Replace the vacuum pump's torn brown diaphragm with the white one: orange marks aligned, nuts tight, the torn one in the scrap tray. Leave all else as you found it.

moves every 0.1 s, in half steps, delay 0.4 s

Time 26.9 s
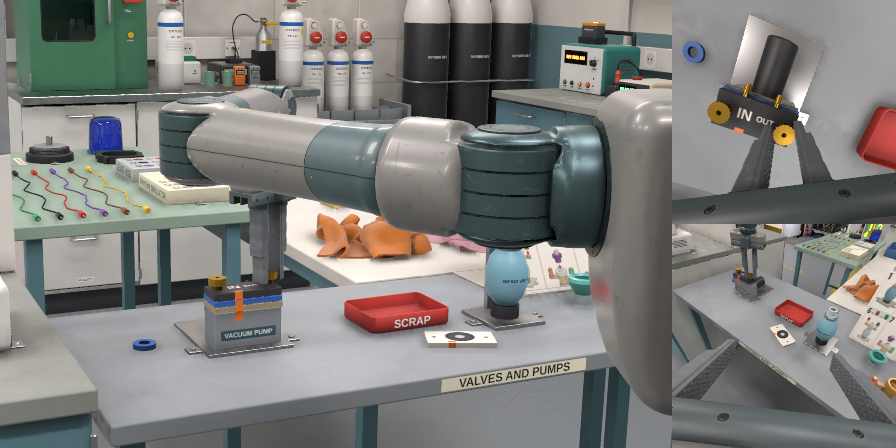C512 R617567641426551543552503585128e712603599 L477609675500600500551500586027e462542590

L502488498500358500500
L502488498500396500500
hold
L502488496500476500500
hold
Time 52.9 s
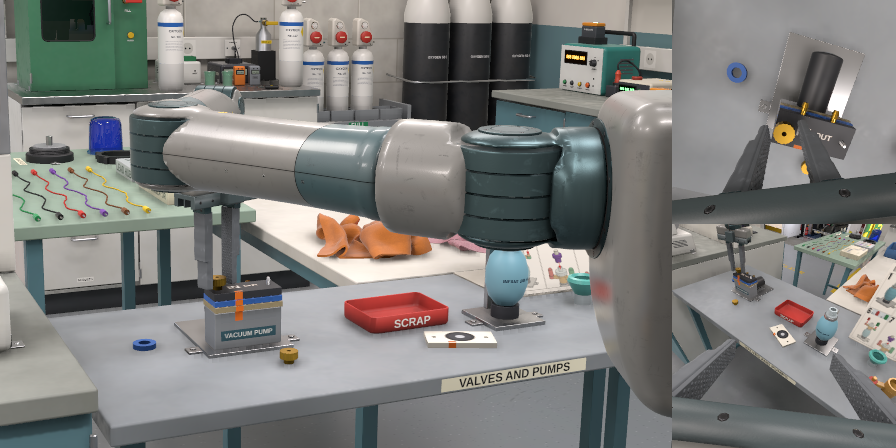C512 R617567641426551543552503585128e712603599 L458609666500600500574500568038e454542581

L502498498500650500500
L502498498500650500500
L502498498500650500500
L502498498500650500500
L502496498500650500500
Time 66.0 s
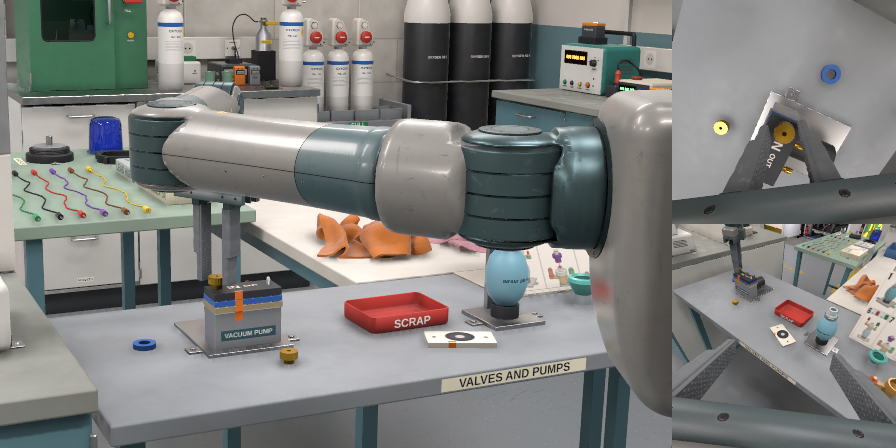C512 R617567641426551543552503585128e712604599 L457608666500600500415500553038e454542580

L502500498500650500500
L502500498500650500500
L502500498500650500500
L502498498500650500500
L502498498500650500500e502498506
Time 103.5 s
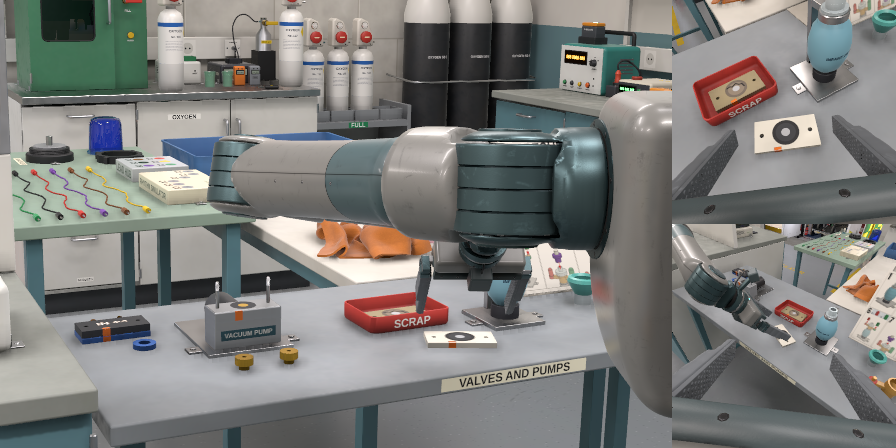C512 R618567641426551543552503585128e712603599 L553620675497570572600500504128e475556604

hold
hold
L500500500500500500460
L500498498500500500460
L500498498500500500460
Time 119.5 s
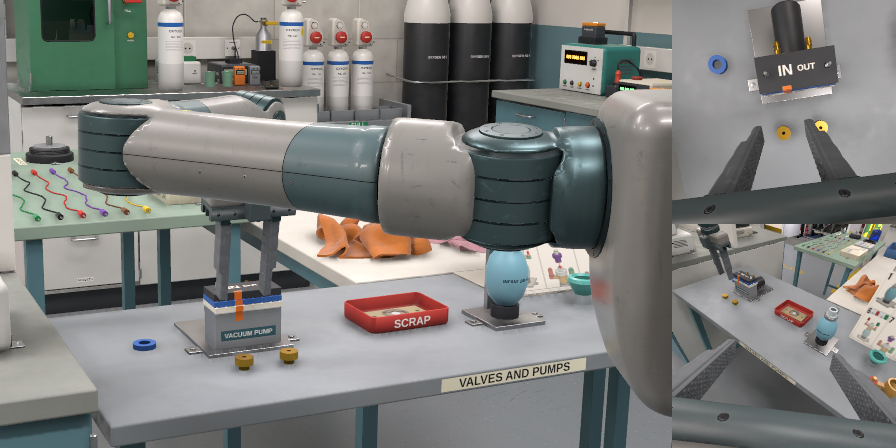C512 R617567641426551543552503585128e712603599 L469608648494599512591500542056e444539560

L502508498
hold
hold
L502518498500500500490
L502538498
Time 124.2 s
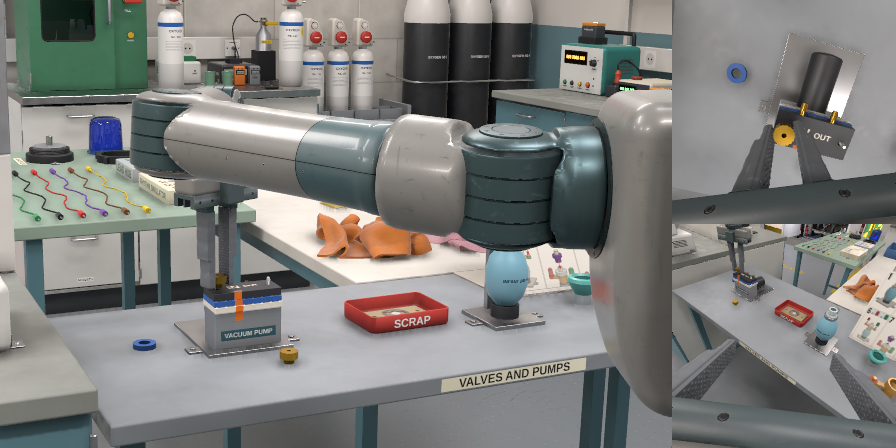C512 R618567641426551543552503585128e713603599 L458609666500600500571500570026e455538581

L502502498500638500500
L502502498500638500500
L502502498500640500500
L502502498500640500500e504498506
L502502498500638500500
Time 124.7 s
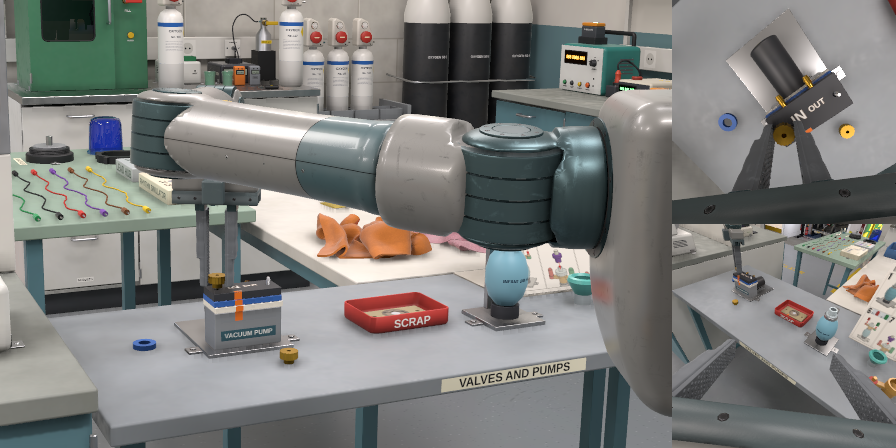C512 R617567641426551543552503585128e712603599 L458609666500600500599500486026e455538581

L502502498500638500500
L502502498500638500500
L502502500500638500500
L502502500500638500500
L502502500500638500500
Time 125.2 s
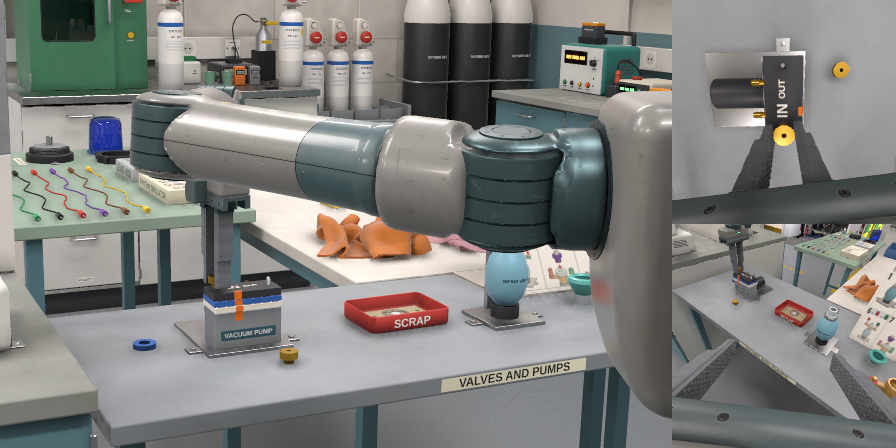C512 R618567641426551543552503585128e712603599 L458609666500600500546500411026e455539581

L502502500500640500500e504498506
L502502500500640500500
L502502500500632500500
L502502500500596500500
hold
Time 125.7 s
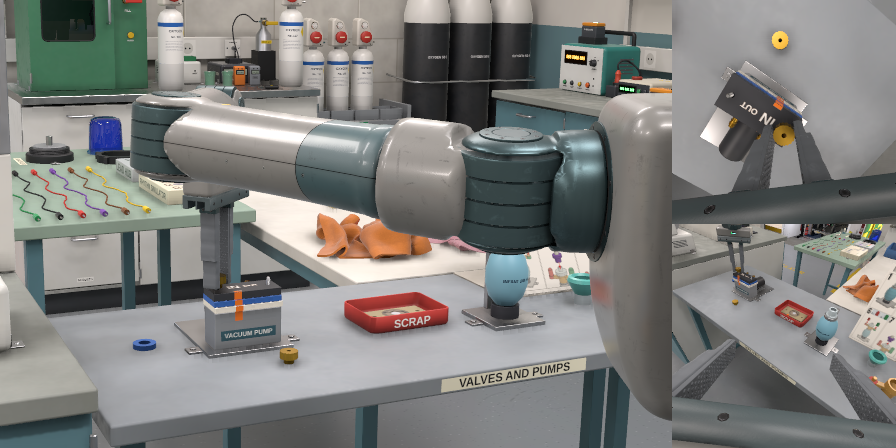C512 R618567641426551543552503585128e712603599 L458609666500600500455500411026e455539581

hold
L502502500500508500500
hold
hold
hold
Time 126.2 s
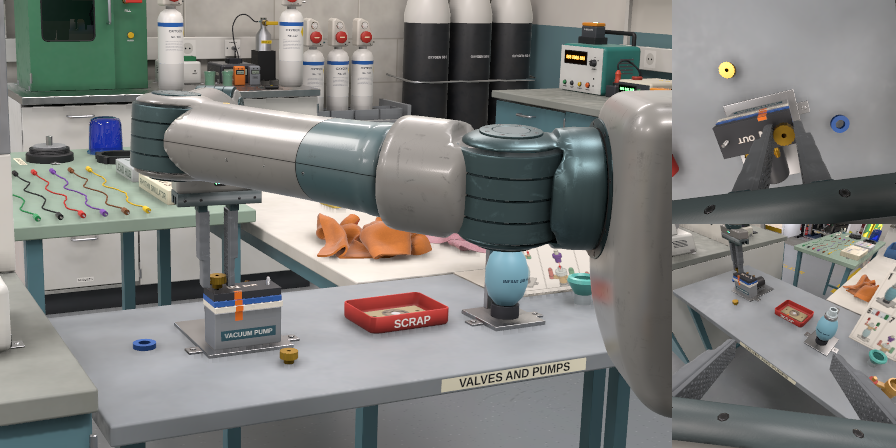C512 R617567641426551543552503585128e712603599 L458609666500600500405500468026e455539581

L502502500500500500512
hold
hold
L502496496
L502496496500476500500
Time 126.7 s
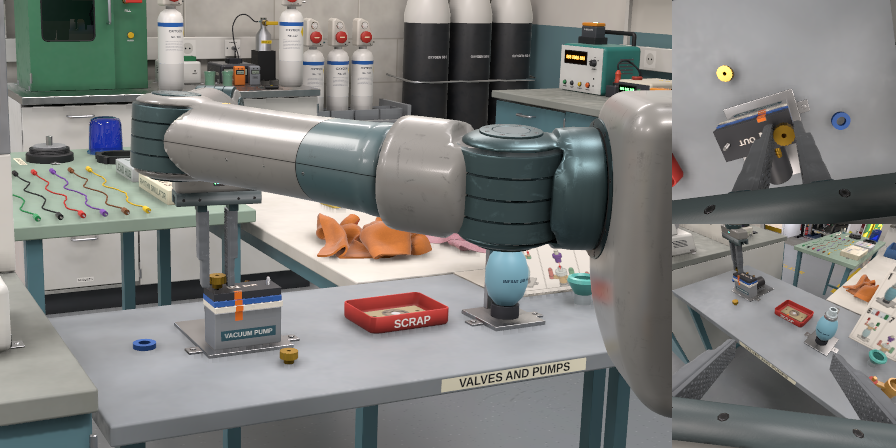C512 R618567641426551543552503585128e712603599 L458609666500600500404500471026e455539581

L502496496500432500500
L502496498500388500500
L502496498500364500500
L502494498500354500500
L502494498500350500500e504492504
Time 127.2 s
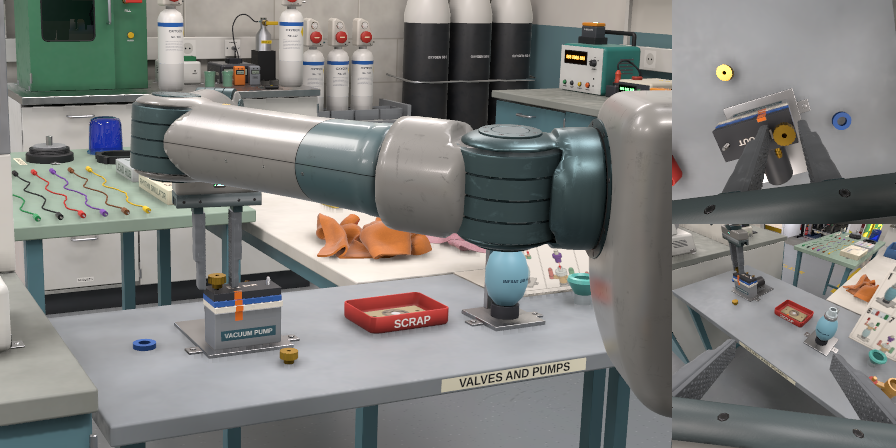C512 R618567641426551543552503585128e713603599 L458610666500600500405500469038e455539581

L502494498500350500500
L502494498500350502500
L502496498500350500500
L502496498500350500500
L502498498500350500500
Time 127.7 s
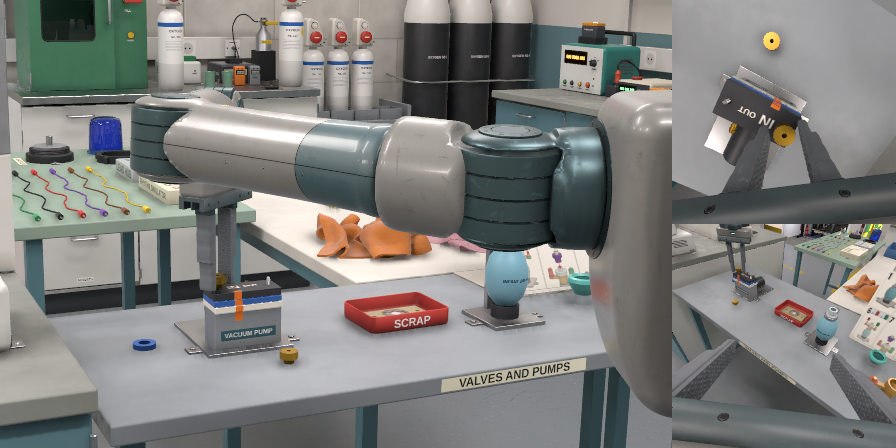C512 R617567641426551543552503585128e713603599 L458609666500600500453500412038e455539581

L502496498500350500500
L502496498500350500500
L502496498500348502500e504498504
L502498498500348502500
L502498498500350502500
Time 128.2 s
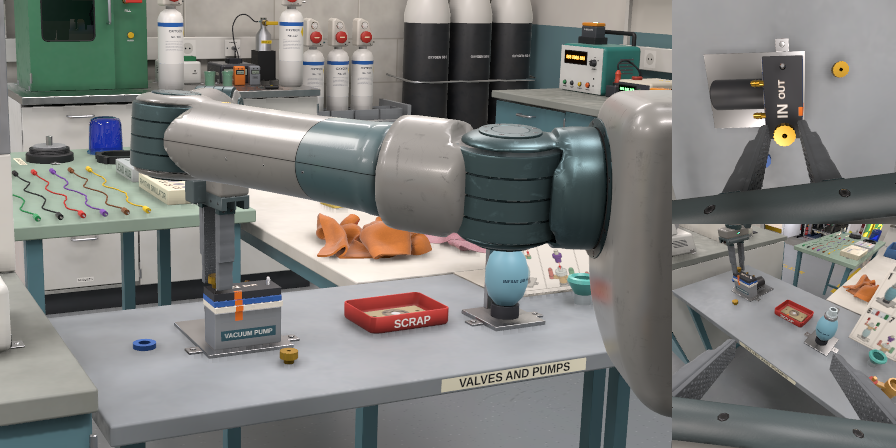C512 R617567641426551543552503585128e713603599 L458609666500600500561500421038e455539581

L502498498502350500500e502494502
L502496498502350500500
L502496498502350500500
L502496498500350500500
L502498498500350500500
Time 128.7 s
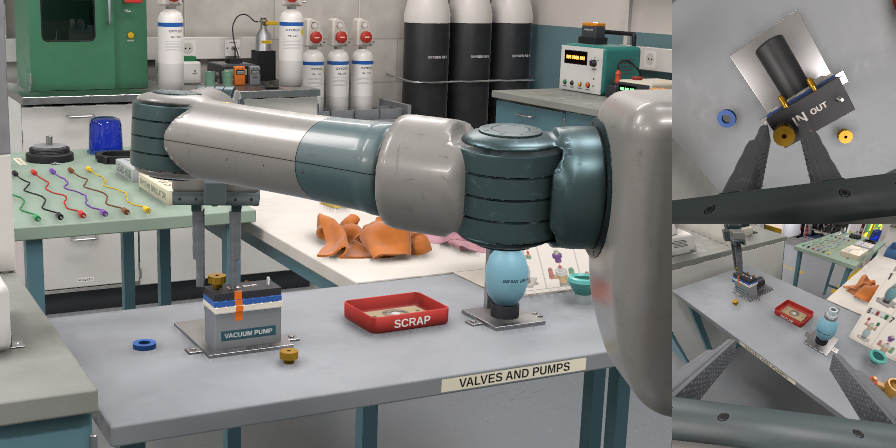C512 R617567641426551543552503585128e713603599 L458609666500600500599500514038e455539581

L502498498500350500500
L502498498500350500500
L502496496500350500500e504494506
L502496496500348500500
L502496498500348500500
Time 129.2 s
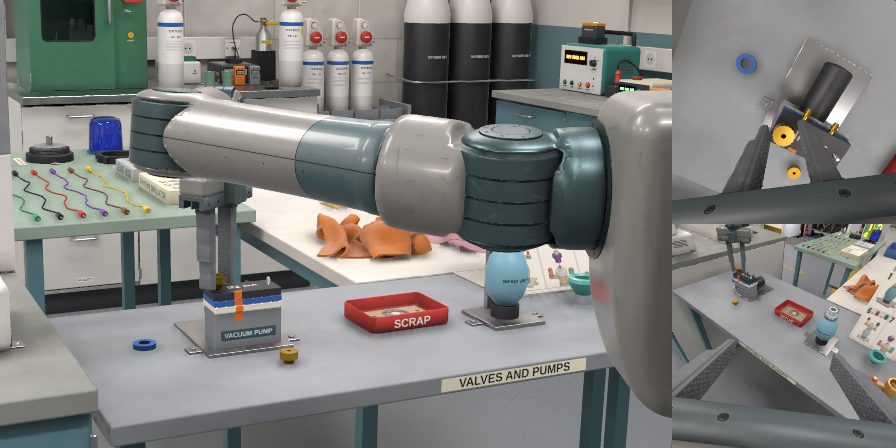C512 R617567641426551543552503585128e713603599 L457609666500600500538500592038e455538581

L502498498500374500500
L502498498500420500500
L502498498500462500500
hold
L502496498500496500462
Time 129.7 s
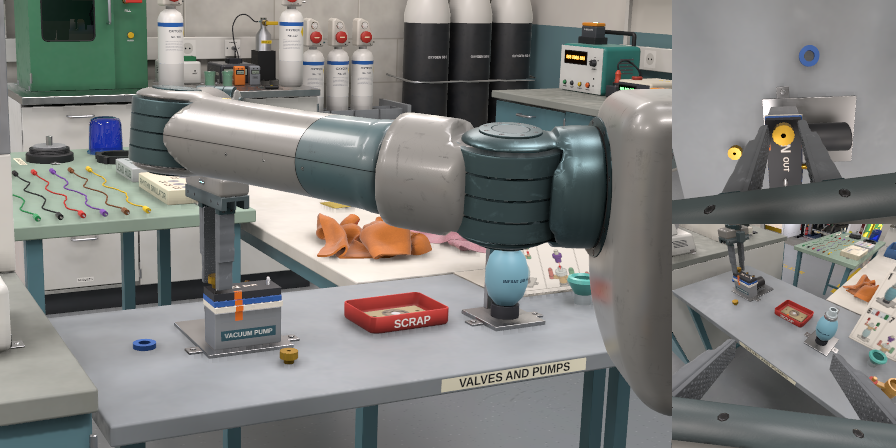C512 R617567641426551543552503585128e713603599 L457609666500600500439500579038e455537581

hold
hold
hold
L502496498500526500500
L502496498500570500500
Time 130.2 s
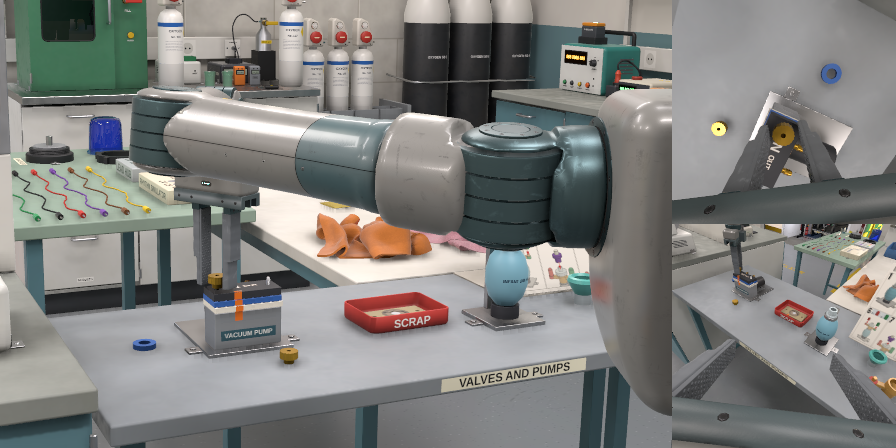C512 R617567641426551543552503585128e713603599 L458609666500600500415500553028e455537581

L502496498500612500500
L502496498500636500500
L502496498500646500500e504500504
L502496498500650500500
L502496500500650500500
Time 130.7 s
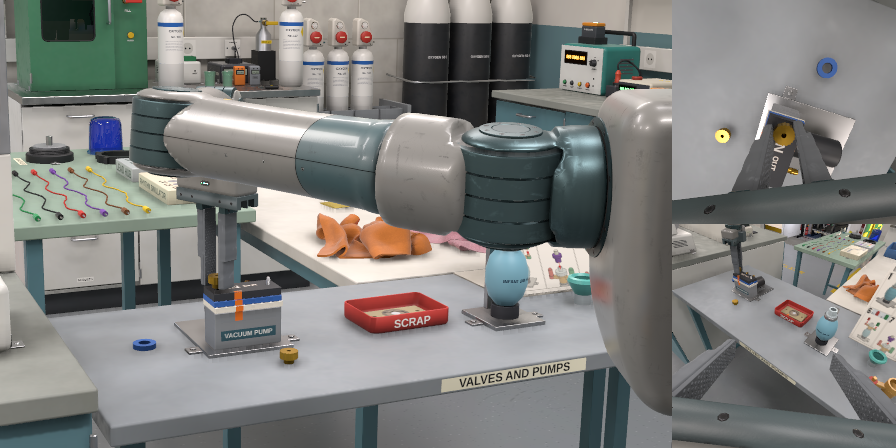C512 R617567641426551543552503585128e713603599 L458609666500600500427500569027e455538581

L502496500500650500500
L502496500500650500500
L502496500500650500500e504500504
L502496500500650500500
L502496500500650500500
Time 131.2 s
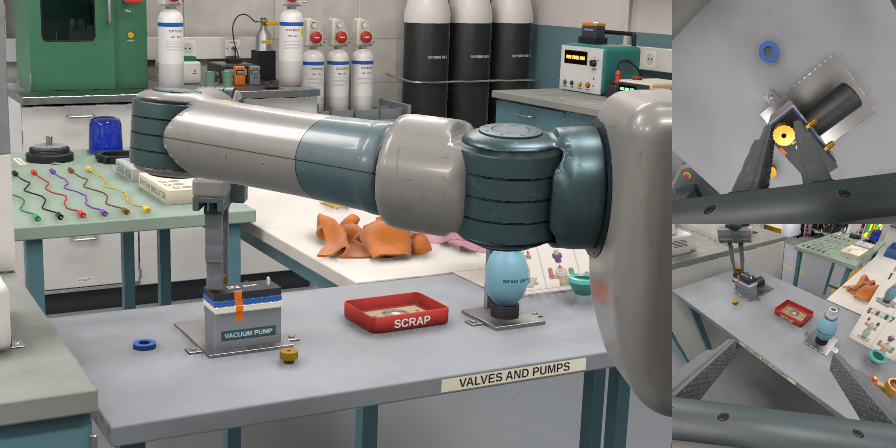C512 R617567641426551543552503585128e713603599 L458609666500600500520500598027e455538581

L502496500500652500500
L502496500500652500500
L502496500500652500500e504500504
Re494504504 L502496500500650500500
L502496500500650500500
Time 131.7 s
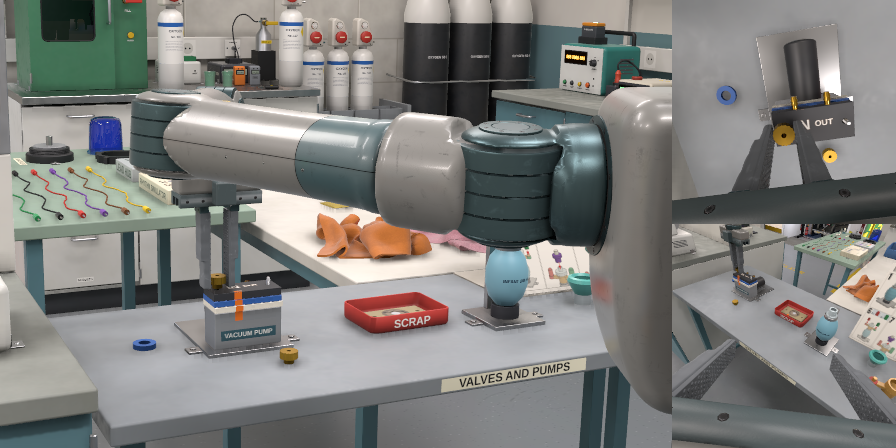C512 R617567641426551543552503585128e713603598 L458609666500600500595500532027e455538581

L502496500500650500500
L502496500500650500500e504500504
L502496500500650500500
L502496500500650500500
L502496500500652500500
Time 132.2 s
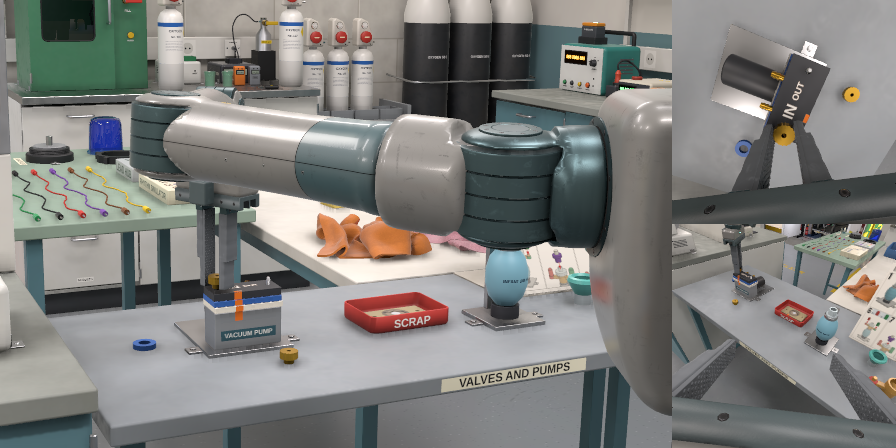C512 R617567641426551543552503585128e712603599 L458609666500600500575500434027e455539581

L502496500500652500500
L502496500500652500500e506498510
L502496500500650500500
L502496500500650500500
L502496498500626500500
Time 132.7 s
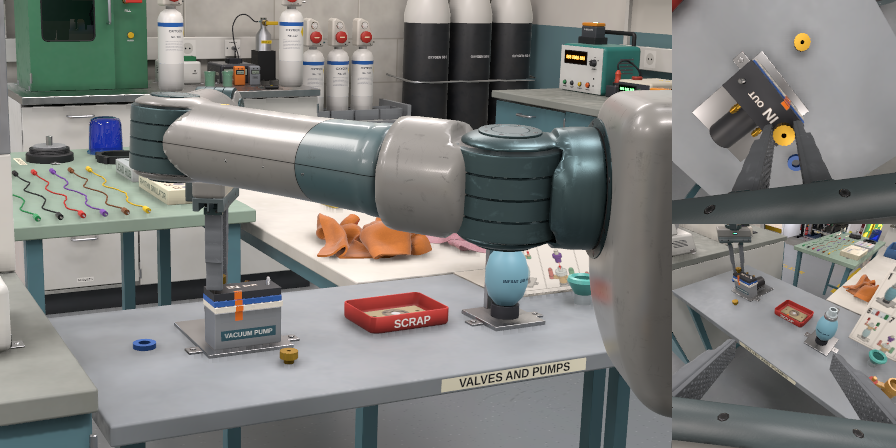C512 R617567641426551543552503585128e712603599 L458609666500600500481500402027e455539581

L502496498500582500500
hold
hold
hold
hold
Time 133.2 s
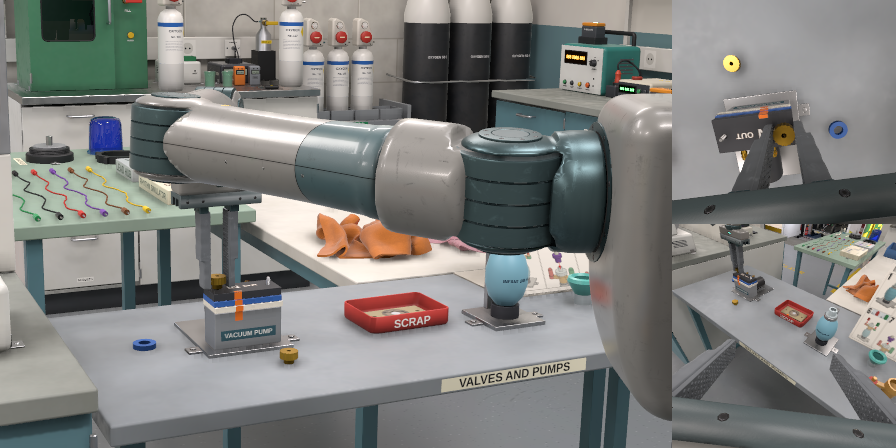C512 R617567641426551543552503585128e712603600 L458609666500600500408500462027e455539581

L502496498500500500511
hold
hold
hold
L502498498500492500500
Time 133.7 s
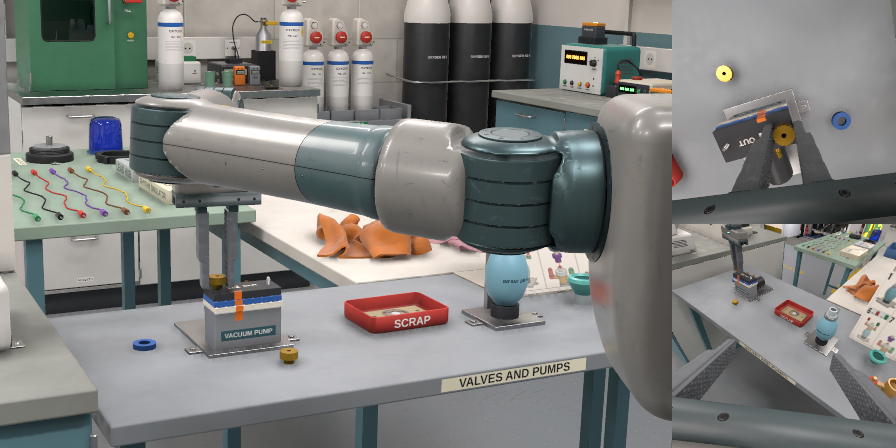C512 R617567641426551543552503585128e712603600 L458609666500600500404500472027e455540581

L502498498500454500500
L502498498500408500500
L502496498500374502500e504498506
L502496498500358500500
L502496498500352500500
L502498498500350500500e504498504
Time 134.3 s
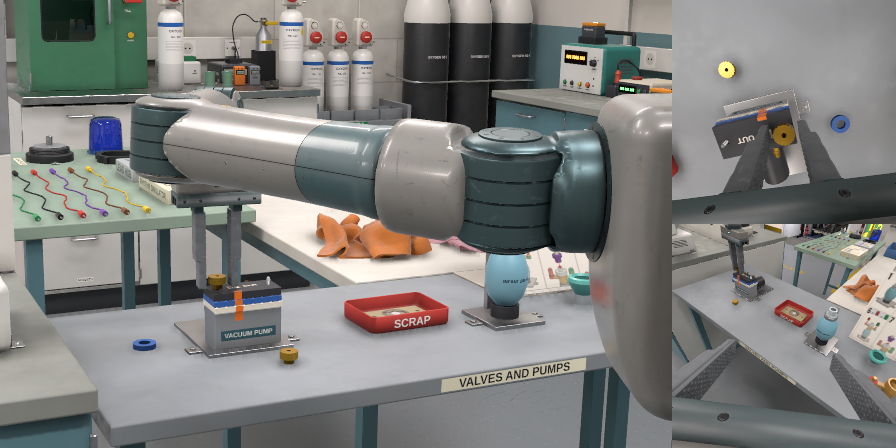C512 R617567641426551543552503585128e712603600 L458609666500600500408500460038e455540581

L502498498500350500500
L502498498500350500500
L502498498500350500500
L502496498500348500500e504498504
L502496498500348500500
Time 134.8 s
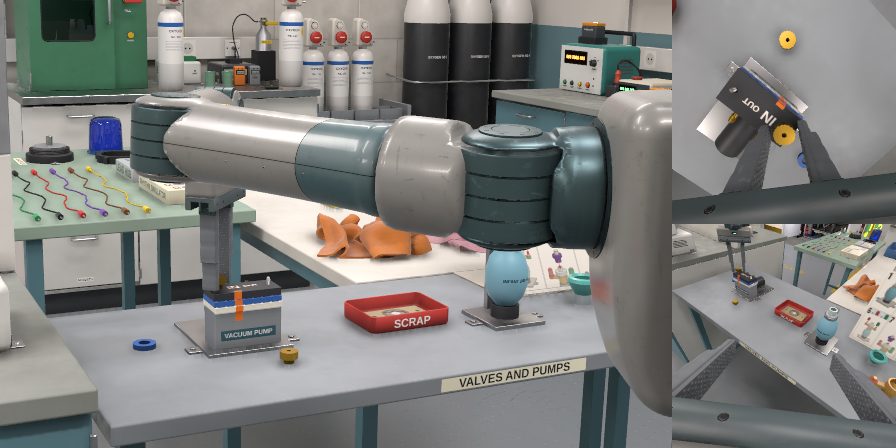C512 R617567641426551543552503585128e712603599 L457609666500600500482500402038e455539581

L502496498500350500500
L502496498500350500500
L502496498500350502500e504498504
L502496498500350502500
L502496498500350502500
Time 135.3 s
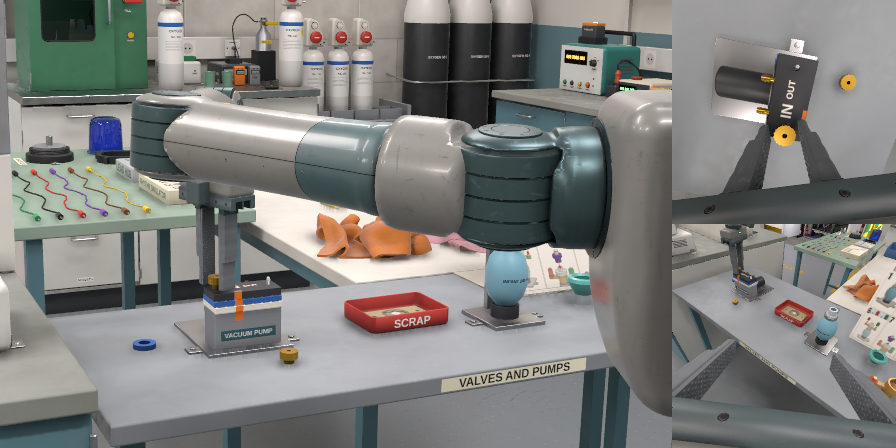C512 R617567641426551543552503585128e712603599 L457609666500600500577500436038e455539581

L504496498502350500500e502496504
L502498498502350500500
L502498498500350500500
L502498498500350500500
L502496498500350500500
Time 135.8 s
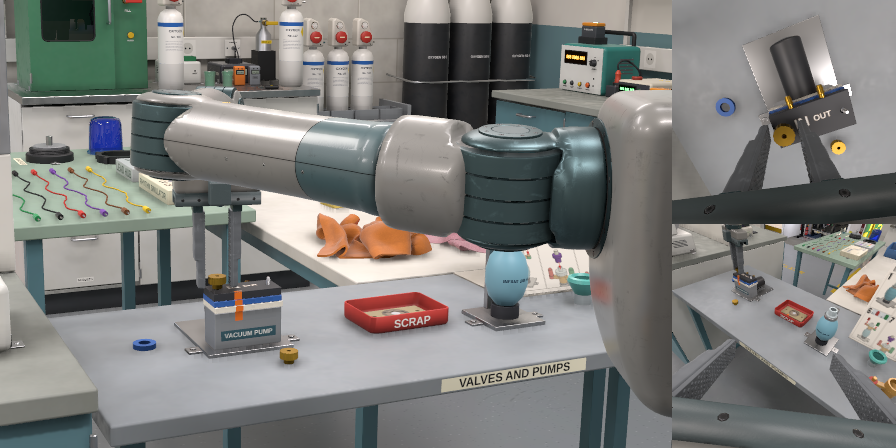C512 R617567641426551543552503585128e712603599 L458609666500600500594500534038e455539581

L502496498500348500500e504494504
L502496498500348500500
L502496498500350500500
L502498498500350500500
L502498498500358500500
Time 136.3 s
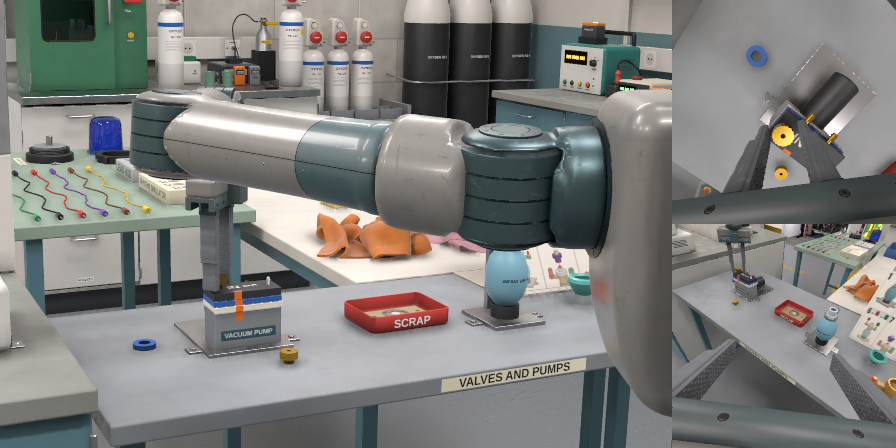C512 R617567641426551543552503585128e712603599 L458609666500600500518500598038e455538581

L502498498500396500500
L502496496500440500500
hold
L502496498500494500462
hold
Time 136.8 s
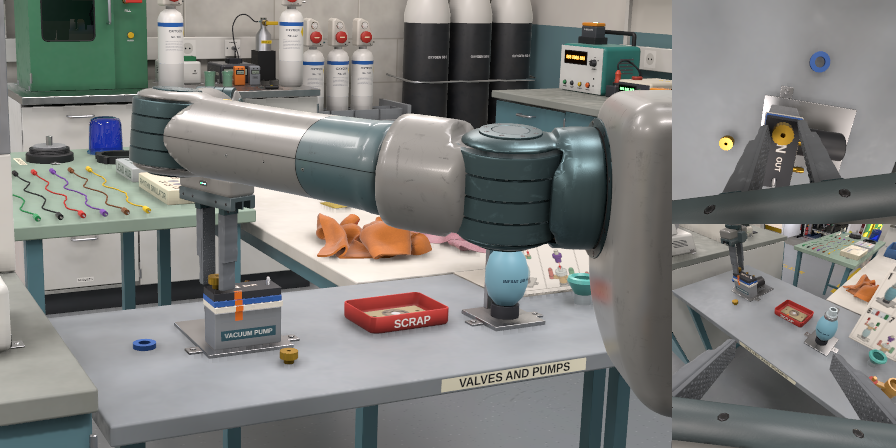C512 R617567641426551543552503585128e712603599 L458609666500600500425500567038e455538581

hold
hold
L502498498500508500500
L502498498500546500500
L502498498500592500500
L502498498500626500500e504498504
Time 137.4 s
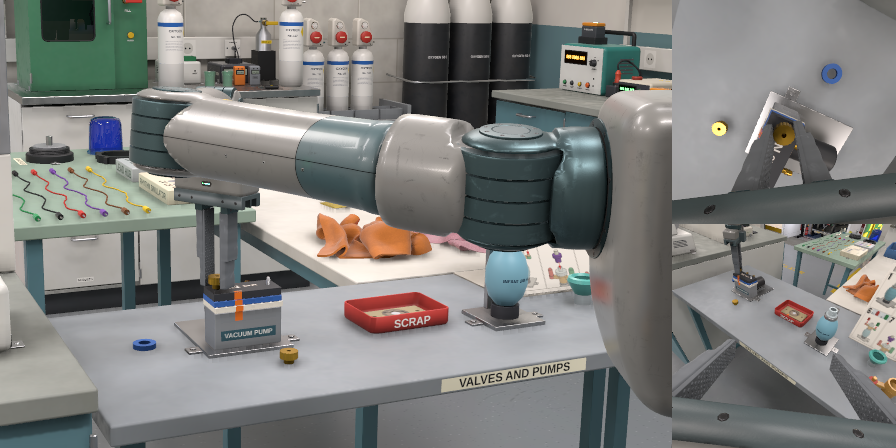C512 R618567641426551543552503585128e712603599 L458609666500600500415500553027e455538581

L502498498500642500500
L502498498500648500500
L502498500500650500500
L502498500500650500500
L502498500500650500500
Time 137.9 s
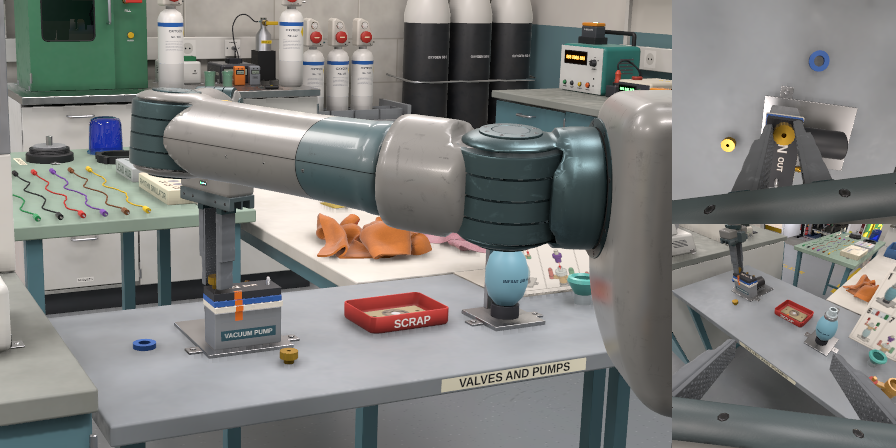C512 R617567641426551543552503585128e712603599 L458609666500600500434500575027e455538581

L502498500500652500500e504502504
L502498500500652500500
L502498500500652500500
L502498500500650500500
L502498500500650500500
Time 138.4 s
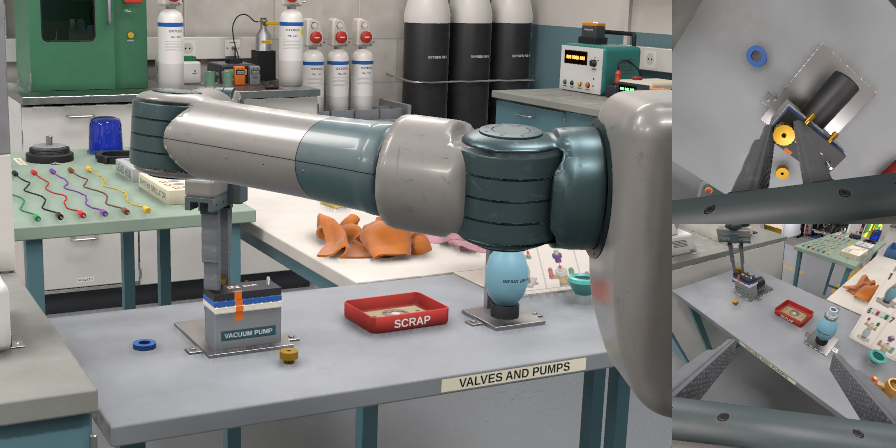C512 R617567641426551543552503585128e712603599 L458609666500600500539500592027e455538581

L502498500500650500500e504500502
L502498500500650500500
L502498500500650500500
L502498500500650500500
L502498500500652500500
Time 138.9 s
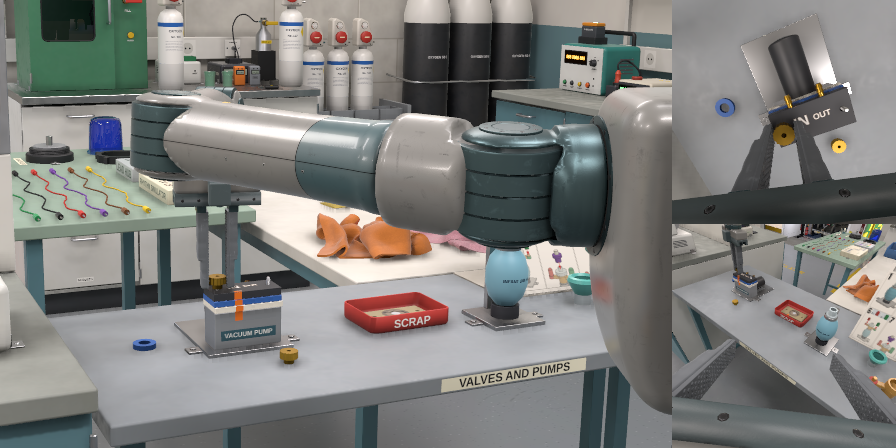C512 R617567641426551543552503585128e712603598 L458609666500600500599500512027e455539581

L502498500500652500500e504496502
L502498500500652500500
L502498500500650500500
L502498500500650500500
L502498500500650500500
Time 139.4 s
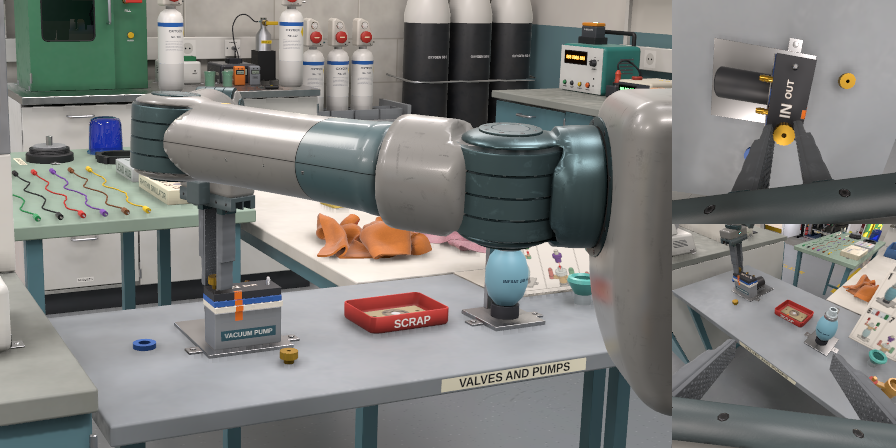C512 R617567641426551543552503585128e712603599 L458609666500600500560500420027e455539581

L502498500500650500500
L502498500500650500500
L502498500500644500500
L502498498500604500500
L502498498500560500500
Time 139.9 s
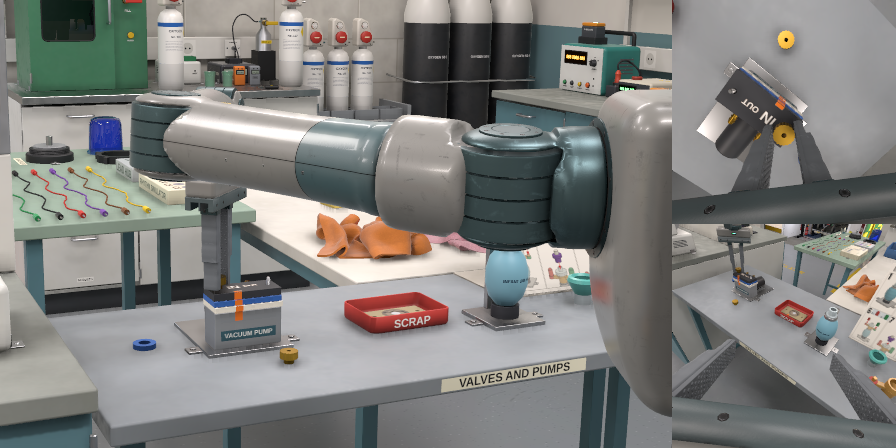C512 R617567641426551543552503585128e712603599 L458609666500600500461500408027e455539581

hold
hold
hold
hold
L502498500500500500511
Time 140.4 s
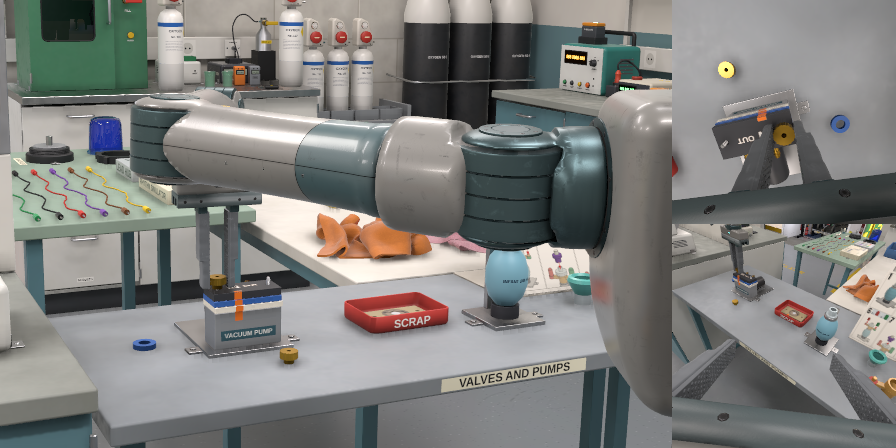C512 R617567641426551543552503585128e712603599 L458610666500600500405500469027e455540581

hold
hold
hold
L502496496500474500500e504494506
L502496496500430500500
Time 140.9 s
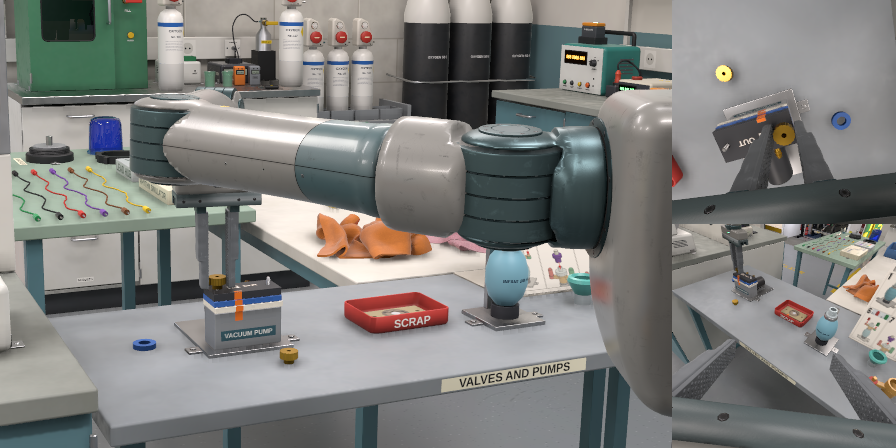C512 R617567641426551543552503585128e712603599 L458610666500600500404500472038e455540581

L502496498500388500500
L502496498500364500500
L502498498500354500500
L502498498500352500500
L502498498500350500500e504498504
